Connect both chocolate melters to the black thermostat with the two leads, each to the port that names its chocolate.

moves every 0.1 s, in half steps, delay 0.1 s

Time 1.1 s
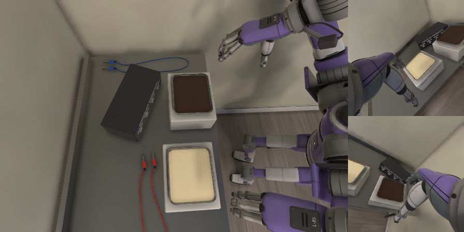C568 R550603335500600500402500520096t515488623i521606624m504606625r487607622e602589391 L553614243500600500598500480096t515512623i521394624m504394625r487393622e594615184

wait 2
Li501500500r500511501
Li502500500m501500500r500542494
Li502500500m502500500r502563467
Lr503550448
Lr502523456
Lr501502478
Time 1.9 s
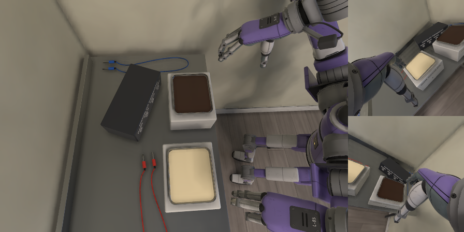C568 R550603335500600500402500520096t515488623i521606624m504606625r487607622e602589391 L553614243500600500598500480096t515512623i523394624m506394625r489457590e594615184

Lr500500492
hold
Lr500500498
Ri501500500r500489501
Ri502500500m501500500r500458494
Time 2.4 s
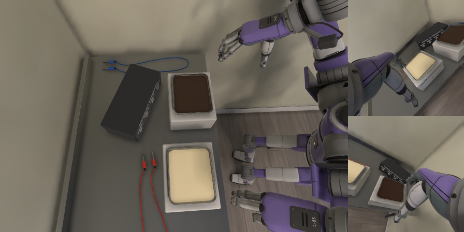C568 R550603335500600500402500520096t515488623i521606624m504606625r487604622e602589391 L553614243500600500598500480096t515512623i523394624m506394625r490460566e594615184

Ri502500500m502500500r502437467
Rm502500500r503450448
Rr502479458
Rr501496480
Rr500499493
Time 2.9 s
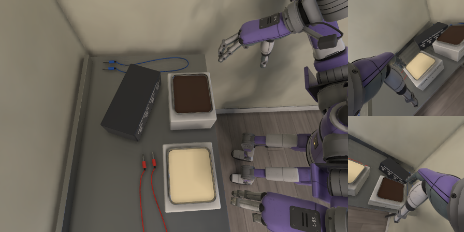C568 R550603335500600500402500520096t515488623i523606624m506606625r490540572e602589391 L553614243500600500598500480096t515512623i523394624m506394625r490460566e594615184

Rr500500495
Rr500501496 B503499504
B510497516
B521494532
B532491548
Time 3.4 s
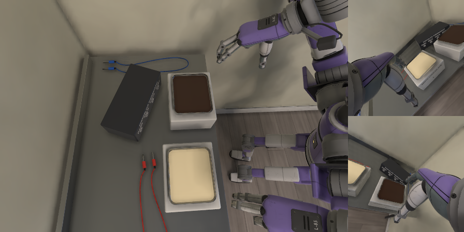C568 R548603333500600500402500518096t515488623i523606624m506606625r490540566e599589391 L553613241500600500598500482096t515512623i523394624m506394625r490460566e595615184

B540489559
B546489568
B549488574
B550488576
B549488573
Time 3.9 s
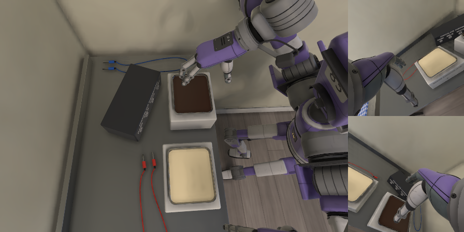C568 R518603313500600500400500492096t515488623i523606624m506606625r490540566e551589382 L546614225500600500600500508096t515512623i523394624m506394625r490460566e602615181

B544489565
B537491556
B528493544
B518495528
B507497512
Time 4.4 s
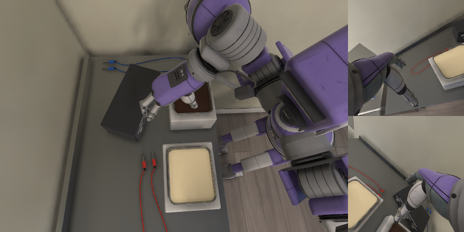C568 R499603294500600500403500474096t515488623i523606624m506606625r490540566e521589368 L543614213500600500597500526096t515512623i523394624m506394625r490460566e607615180

hold
hold
hold
hold
hold
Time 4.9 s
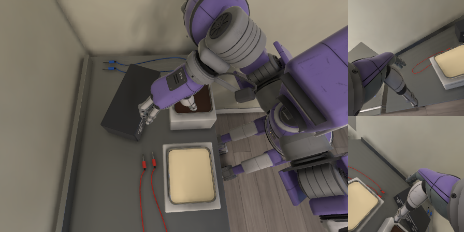C568 R500603294500600500404500474096t515488623i523606624m506606625r490540566e521589368 L544614213500600500596500526096t515512623i523394624m506394625r490460566e608615180

hold
hold
hold
hold
R490510515500508500500t500505501i500491501m500494500 L484504507500502503500t500495501i500509501m500506500
R478522533500516500500t500511501i500486501m500489500 L463508516501504506500t500489501i500514501m500511500e474502500
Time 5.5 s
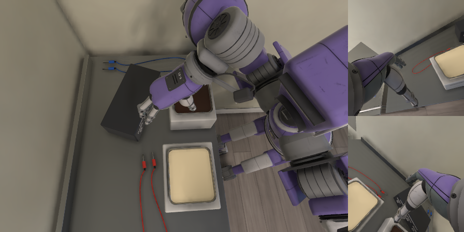C568 R500603294500600500404500474096t515488623i523606624m506606625r490540566e520589368 L544614213500600500596500526096t515512623i523394624m506394625r490460566e607615180

R461536554500528500500t500511501i501486500m500488500 L439514530502506510500t500489501i501514500m500512500
R450548570498536499500t500513500i501489500m500488500 L419520539504508514500t500487500i501511500m500512500
R445554579498540499500t500512500i500488500m500488500 L408522543506508515500t500488500i500512500m500512500
R444556581499542502500t500512500i500487500m500488500 L404524545506510515500t500488500i500513500m500512500
R444554581499542502500t500513500i500488500m500488500e506532546 L406522545506510515500t500487500i500512500m500512500
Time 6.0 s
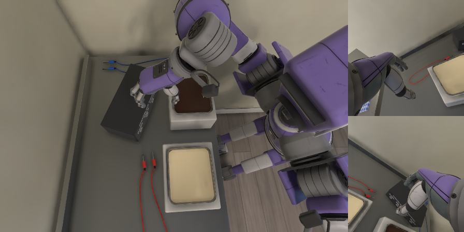C568 R490613308500600499400500498067t515505624i524585625m506589625r490540566e520595377 L527617221491600503597508521067t515495624i524415625m506411625r490460566e598615180

R444554581500542500500t500511500i500488500m500488500e507532545 L406522545504510517500t500489500i500512500m500512500
R444554581500542500500t500510500i500490500m500488500e507532539 L405522544504510517500t500490500i500510500m500512500
R444556581500542500500t500509500i500495500m500489500e505534535 L405522544506510515500t500491500i500505500m500511500
R445554579499542502500t500508500i500497500m500495500e505534532 L406522542507510516500t500492500i500503500m500505500
R444554581499542502500t500503500m500497500e504534529 L405524544507510516500t500497500m500503500
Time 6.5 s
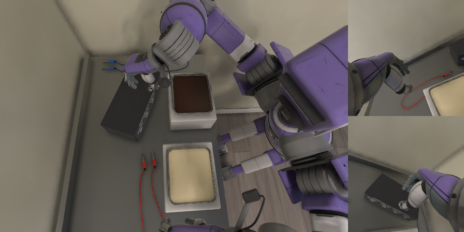C568 R475628330500600498408500538030t515523624i524568625m506568625r490540566e521606390 L501623233479597509597520512030t515477624i524432625m506432625r490460566e581616184

R444554581499542502500t500499500e504530524 L405524544507510516500t500501500
R444554581500542500500t501508498i499495499m500494498r500500499e503526518 L405524544506510515500t501492498i499505499m500506498r500500499
R445554579500542500500t500502500i500499500m500499500r500500499 L406522542506510515500t500498500i500501500m501501500r500501500
R447554578500540503500t500507499i500497499m500497499 L406522542507510516500t500493499i500503499m500503499r500500499e443514531
R445554579500542503500t499498501i500502501m500502501r500500501 L403522542507512516500t499502501i500498501m500498501r500500501
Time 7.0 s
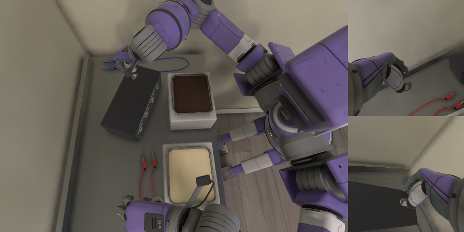C568 R460642351499600497428501569021t516529624i523564625m506565625r490540565e522613394 L476629245468593517595532505021t516471624i523436625m506436625r490460566e566620191

R445554579500542503500i500502500 L405522544507512516500i500498500
R443556580499542502500 L403524542507512516500
R444556578500540503500 L405524541509512515500m500499500
R447558578502540501500e484516482 L403524542509512515500
R449562575502540501500 L403522542507510514500e443520560
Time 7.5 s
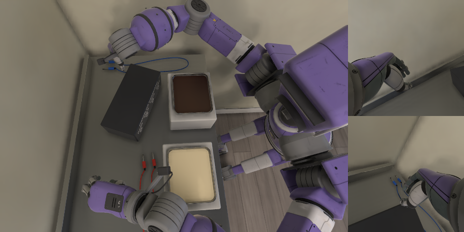C568 R446656371496600498457500590024t515527625i524566625m506566625r490540566e519619392 L452635256459587527590543497024t515473625i524434625m506434625r490460567e551627202

R450564570500538503500 L406522542506510515500e444516565
R452566564500534503500 L410518540509512515500
R468562546500524503500 L426520530507510511500
R481550526500514503500 L445512520505506509500
R492528509 L472504508
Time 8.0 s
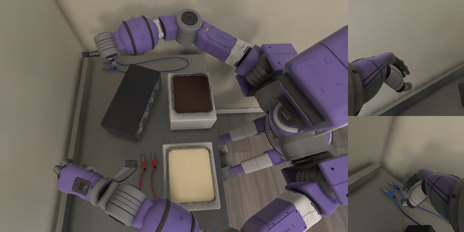C568 R435672387495600499485500599024t515527625i524566625m506566625r490540566e514625386 L430640266454581536585552491024t515473625i524434625m506434625r490460567e539631218

hold
hold
L500500500
R498504499t500502500i500499500m500499500
R485516496500504500500t500505499m500498499r500500499
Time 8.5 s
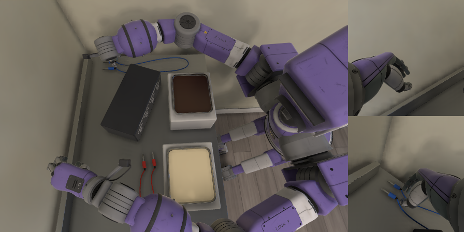C568 R435674387494600499486500599024t515527625i524566625m506566625r490540566e513626385 L428640267452580537584554491024t515473625i524434625m506434625r490460567e538632219

R474530494500508497500t501513497i499496499m500494498r500500497
R475538493t500502500i500501500m500499500r500500499
R485538496500504500500t500496501i500500501r500500501
R496530499
R499520502
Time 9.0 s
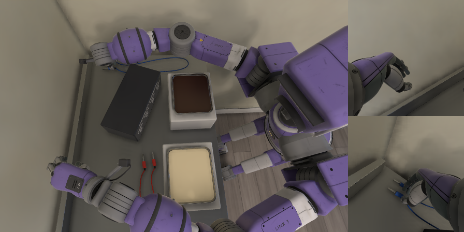C568 R430682386496600499490500600018t515531624i523565625m506563625r490540566e509631377 L428640267452580537584554491024t515473625i524434625m506434625r490460567e538632219

R500512500
hold
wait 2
R500500500
R500504500
R500508500
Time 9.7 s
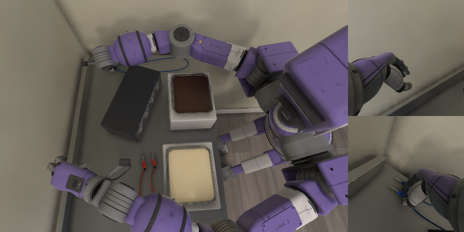C568 R430684386495600499490500600020t515529624i523565626m506564625r490540566e509631377 L428640267452580537584554491024t515473625i524434625m506434625r490460567e538632219

R500510500
R500500500
Rm500501501
hold
hold
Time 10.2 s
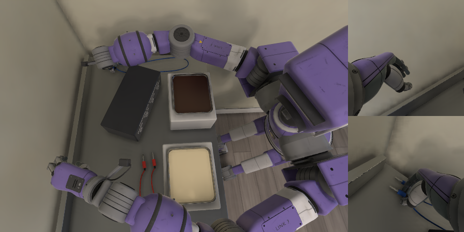C568 R430685386495600499490500600020t515529625i523565626m506564625r490540566e509632377 L428640267452580537584554491024t515473625i524434625m506434625r490460567e538632219

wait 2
Rt500505500i500495500m500496500
Rt500506500i500494500m500495500
R498502499i500493500m500495500
Rt500505500i500493500m500495500
Rt500500499i500498499m500495500
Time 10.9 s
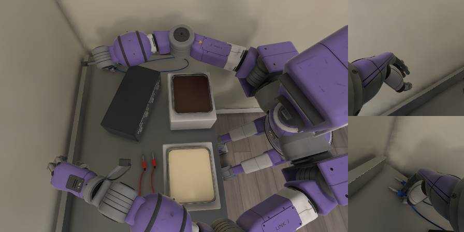C568 R430685387495600499490500600010t515534625i524559627m506558625r490540566e509632377 L428640267452580537584554491024t515473625i524434625m506434625r490460567e538632219

Rm500495500
Rt501505499i500495499m500499500
Rt501511498i499493499m500500499r500500498
Rt501513497i499492498m500499498r500500497
Rm500497498
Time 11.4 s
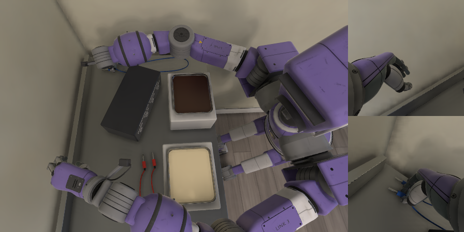C568 R430685386495600499490500600008t515534625i524557627m506556625r490540565e509632377 L428640267452580537584554491024t515473625i524434625m506434625r490460567e538632219

Rr500500497
Rr500500497
hold
Rr500500497
hold
hold
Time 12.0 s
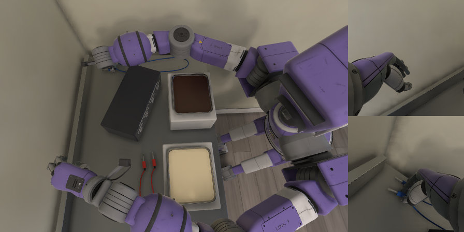C568 R430685386495600499490500600007t514535625i525557626m506557625r490540560e509632377 L428640267452580537584554491024t515473625i524434625m506434625r490460567e538632219

R500482500t502513496i498491497m500495498r500501498
R502458494t502519493i497488495m499492496
R513432475497498500500t503523491i497486495m499490495
R528424456493496499500r500501499
R538424441490496500500
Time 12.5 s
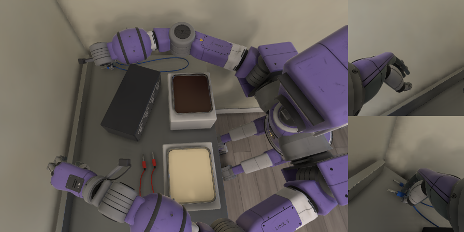C568 R432675383495600498489502599006t514535624i525556626m506556625r490541557e510626380 L428640267452580537584554491024t515473625i524434625m506434625r490460567e538632219

R541426431488494498500r500501499
R545430426487494497500e511462512
R546432424487494497500e511460506
R549442421485496496500e508458499
R551456415485494496500e508456496
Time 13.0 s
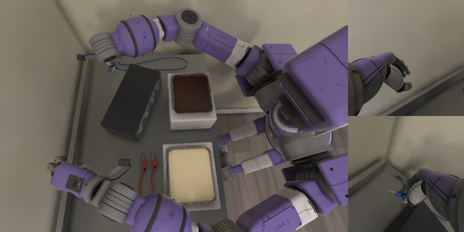C568 R443657365496599488485512598006t513535624i525556626m506557625r490543556e514617383 L428640267452580537584554491024t515473625i524434625m506434625r490460567e538632219

R554464409485494496500e511450493
R555474408485494496500e508462491
R555480408484494495500e503474487
R556480406484492495500e503472484
R556480406483492496500e501470480
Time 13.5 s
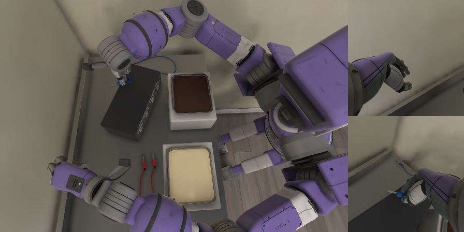C568 R457650341500597475480525595006t513535624i525556626m506557625r490543556e515608380 L428640267452580537584554491024t515473625i524434625m506434625r490460567e538632219

R555480408485494496500
R555480408484494495500
R556480406484492495500
R556482406484492495500
R556482406485494496500e494484464
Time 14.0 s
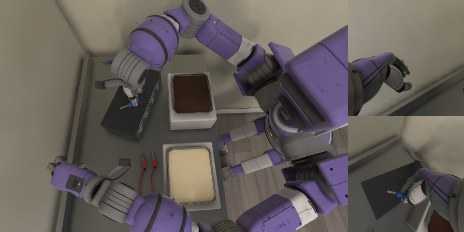C568 R471644317505593463475538589006t513536624i525556626m506557625r490543556e514604374 L428640267452580537584554491024t515473625i524434625m506434625r490460567e538632219

R555480408484494495500
R552480411484494495500
R544486427487494494500
R530490447493496496500
R514494473
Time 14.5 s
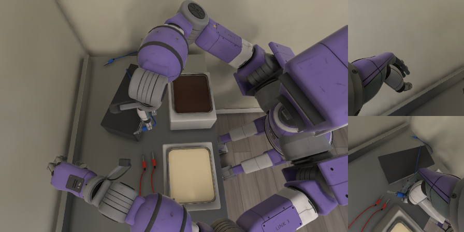C568 R484640296511587452472549583006t513536624i525556626m506557625r490543556e512601365 L428640267452580537584554491024t515473625i524434625m506434625r490460567e538631219

R505498491498500499500
hold
hold
hold
hold
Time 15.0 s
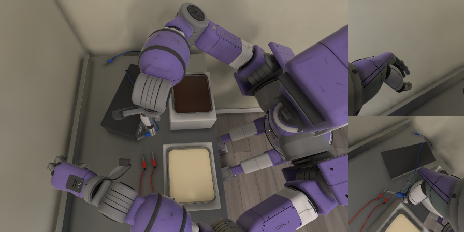C568 R485639294512587451472550582006t513536624i525556626m506557625r490543556e512601364 L428640267452580537584554491024t515473625i524434625m506434625r490460567e538631219

B500502498
B499506494
B499510488
B498515483
B498519479
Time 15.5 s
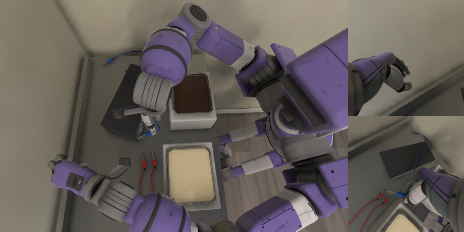C568 R486639294510587451475550583006t513536624i525556626m506557625r490543556e515601363 L428640269453580538583554489024t515473625i524434625m506434625r490460567e537631218

B498522475
B498526470
B497529466
B497533463
B497535460
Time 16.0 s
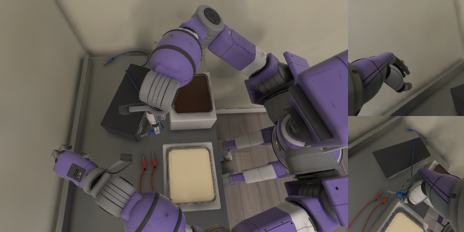C568 R490640295506587450483550585006t513536624i525556626m506557625r490543556e524601362 L429640276457580543582554481024t515473625i524434625m506434625r490460567e533631215

B497537458
B497539456
B497540454
B496540454
B496541453
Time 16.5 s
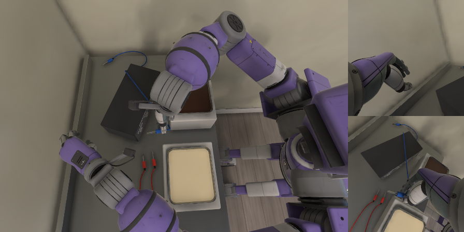C568 R496639296497587450498550587006t513536624i525556626m506557625r490543556e542601355 L433640287465580549578554467024t515473625i524434625m506434625r490460567e525631209

B497540454
B497540454
B497540455
B497538457
B497535460
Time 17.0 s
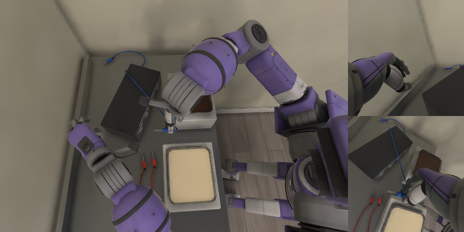C568 R502639295489587451511550586006t513536624i525556626m506557625r490543556e557601347 L438640297474580554571554455024t515473625i524434625m506434625r490460567e516631206

B497532463
B497530465
B497527469
B498524473
B498520478
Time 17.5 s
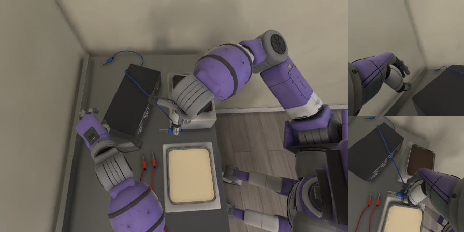C568 R506639295483587453522550584006t513536624i525556626m506557625r490543556e567601339 L443640304480580557566554447024t515473625i524434625m506434625r490460567e510631204

B498516482
B498512486
B499507491
hold
hold
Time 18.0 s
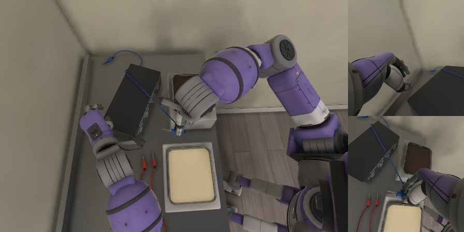C568 R508639294481587454525550583006t513536624i525556626m506557625r490543556e570601336 L445640306483580558563554444024t515473625i524434625m506434625r490460567e507631203

hold
hold
hold
R500518503 L499522507
R499536507 L499546514500502500500
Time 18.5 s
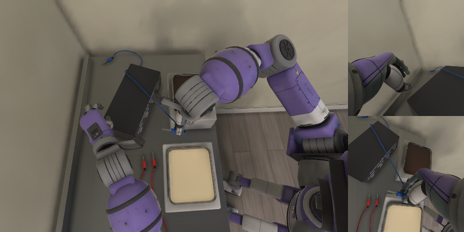C568 R507640295481587454525550583006t513536624i525556626m506557625r490543556e570601336 L445640307483580558563554444024t515473625i524434625m506434625r490460567e507631204

R500548510500502500500 L500562516
R500544510 L498554509
R502528504 L500534503
R502510501
R500500500
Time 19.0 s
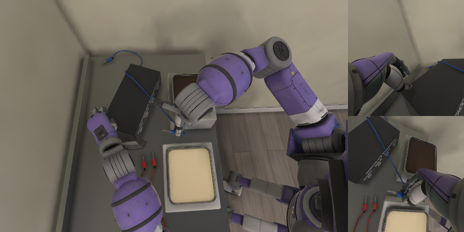C568 R508649296481587454526550583006t513536624i525556626m506557625r490543556e571606339 L445652309483580558563554444024t515473625i524434625m506434625r490460567e508638205

hold
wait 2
R494504501501512493500 L500500500
R487508503501522486500e479488475
R485512503502526481500e475476464
R482510506502526481500e474480463
